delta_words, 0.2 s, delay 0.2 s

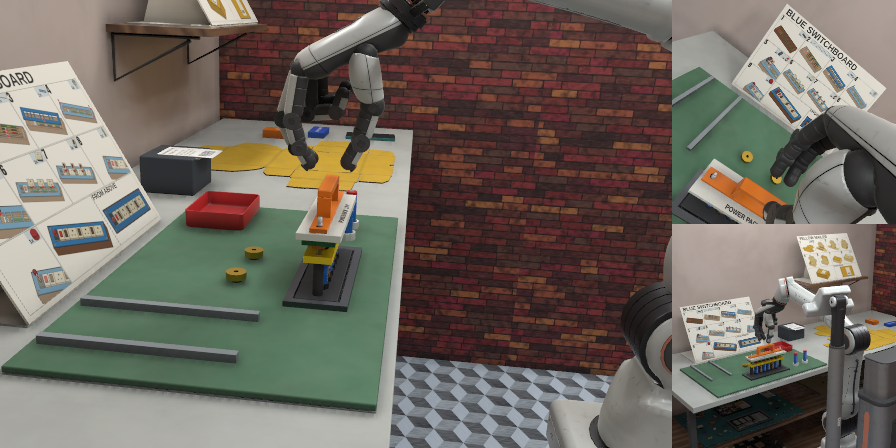R -1 185 880, -1 100 0, -99 -1 11, 30, tips 22 41 176, 34 92 178, 9 92 178, -14 57 93, -31 55 85. Base. Camera 368, 1 30 95, 100 -4 0

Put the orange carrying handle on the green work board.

R right 2 down 34 away 1 tipright 1 open 1t501501500r500500500l501500500
